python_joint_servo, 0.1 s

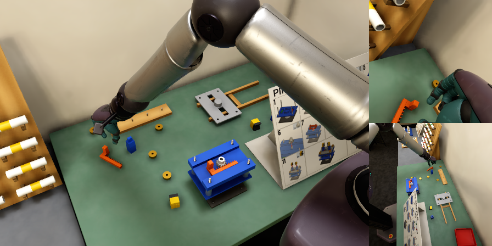R joints -20 68 -2 75 30 1 -27, 676 219 89, 0 0 -100, 95 30 0, 14, tips 15 26 124, 15 68 126, 6 43 74, -10 40 66, -21 39 60. Torso joints 825. Camera 64 433 807, 53 -43 -73, -63 -78 0
arm.servo_j([-0.349, 1.178, -0.043, 1.301, 0.521, 0.022, -0.473])
arm.gripper.move(0.014)
arm.move_thumb(0.015, 0.026, 0.124)
arm.move_index(0.015, 0.068, 0.126)
arm.move_middle(0.006, 0.043, 0.074)
arm.move_ring(-0.010, 0.040, 0.066)
arm.move_little(-0.021, 0.039, 0.060)
torso.move(0.825)

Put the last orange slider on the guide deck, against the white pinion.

arm.servo_j([-0.336, 1.282, -0.030, 1.145, 0.497, 0.077, -0.490])
arm.move_index(0.015, 0.067, 0.125)
arm.move_middle(0.006, 0.044, 0.074)
arm.move_ring(-0.010, 0.040, 0.065)
